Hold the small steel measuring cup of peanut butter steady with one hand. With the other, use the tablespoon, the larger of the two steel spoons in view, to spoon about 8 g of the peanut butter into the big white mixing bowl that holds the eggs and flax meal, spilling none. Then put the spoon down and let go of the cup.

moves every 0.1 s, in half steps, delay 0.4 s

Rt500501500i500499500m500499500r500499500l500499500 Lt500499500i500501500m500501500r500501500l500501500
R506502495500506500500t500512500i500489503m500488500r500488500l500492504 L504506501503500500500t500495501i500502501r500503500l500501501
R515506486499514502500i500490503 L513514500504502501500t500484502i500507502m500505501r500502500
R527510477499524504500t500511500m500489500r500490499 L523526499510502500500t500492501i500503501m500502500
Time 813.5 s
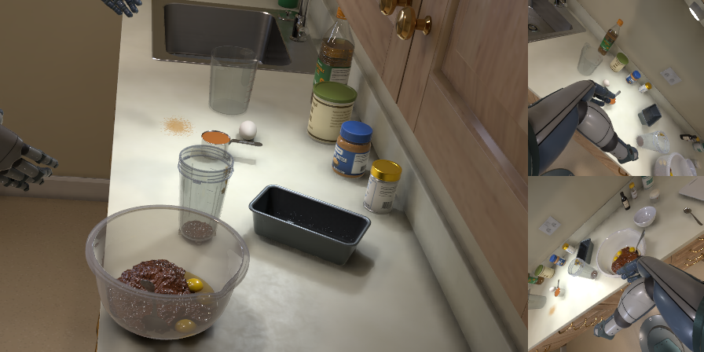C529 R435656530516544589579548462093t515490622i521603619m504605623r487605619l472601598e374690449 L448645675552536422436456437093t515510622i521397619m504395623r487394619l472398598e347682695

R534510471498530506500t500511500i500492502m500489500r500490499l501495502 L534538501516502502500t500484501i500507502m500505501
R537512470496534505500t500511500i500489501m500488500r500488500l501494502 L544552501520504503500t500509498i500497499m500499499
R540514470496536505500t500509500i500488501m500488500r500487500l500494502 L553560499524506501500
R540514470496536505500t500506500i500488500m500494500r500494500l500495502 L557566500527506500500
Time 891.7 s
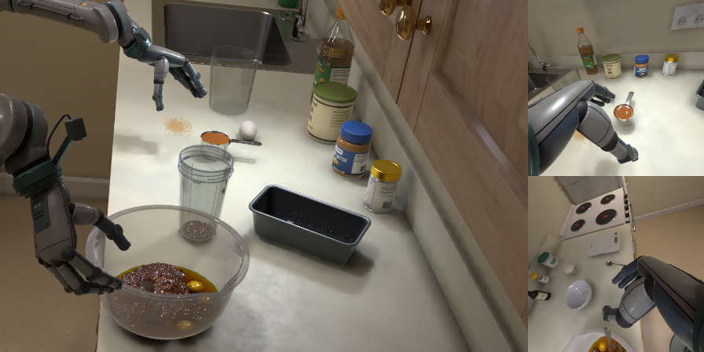C529 R478668476578559522494543410045t515517622i521578623m504578623r487578619l472579607e383677449 L487694665539585465425507434093t515510622i521397619m504395623r487394620l472398598e367662694

done
